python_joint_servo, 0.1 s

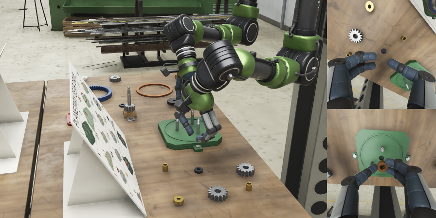R joints -41 8 98 36 -87 119, 391 130 113, 1 0 -100, 28 -96 0, 17, tips 0 -17 145, 12 16 146, -12 17 146. L joints 38 -4 114 41 -104 105, 401 379 124, 0 0 -100, 64 -77 0, 21, tips 0 20 129, 12 -18 130, -12 -18 130. Torso joints 761. Base. Camera 566 1309 622, -8 -91 -41, -100 8 0
right.servo_j([-0.709, 0.148, 1.706, 0.624, -1.521, 2.072])
right.gripper.move(0.017)
right.move_thumb(0.000, -0.017, 0.145)
right.move_index(0.012, 0.016, 0.146)
right.move_middle(-0.012, 0.017, 0.146)
left.servo_j([0.657, -0.069, 1.990, 0.722, -1.811, 1.831])
left.gripper.move(0.021)
left.move_thumb(0.000, 0.020, 0.129)
left.move_index(0.012, -0.018, 0.130)
left.move_middle(-0.012, -0.018, 0.130)
torso.move(0.761)
base.move(0.000, 0.000, 0.000)

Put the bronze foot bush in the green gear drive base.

right.servo_j([-0.717, 0.135, 1.720, 0.630, -1.537, 2.069])
right.gripper.move(0.002)
right.move_thumb(0.000, -0.006, 0.141)
right.move_index(0.012, 0.007, 0.143)
right.move_middle(-0.012, 0.007, 0.143)
left.servo_j([0.657, -0.068, 1.989, 0.721, -1.812, 1.832])
left.gripper.move(0.022)
left.move_index(0.012, -0.019, 0.130)
left.move_middle(-0.012, -0.019, 0.130)
